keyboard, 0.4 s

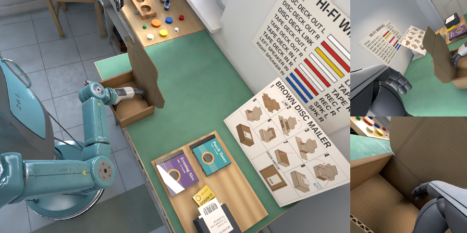R -81 855 474, 13 99 6, 87 -14 48, 96, tips 12 -20 118, 21 117 117, 4 114 120. L -168 606 762, 17 98 -5, -93 17 31, 62, tips 15 -9 125, 21 -85 126, 4 -85 126. Base. Camera 1660, 13 89 44, 99 -14 0

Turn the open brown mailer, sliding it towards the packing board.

R> d66 f1 s30 q20 thumb 5 -4 -2 middle 1 4 -2 L> a1 r3 w3 q1 z18 thumb 0 3 0 index 0 -4 0 middle 0 -4 0
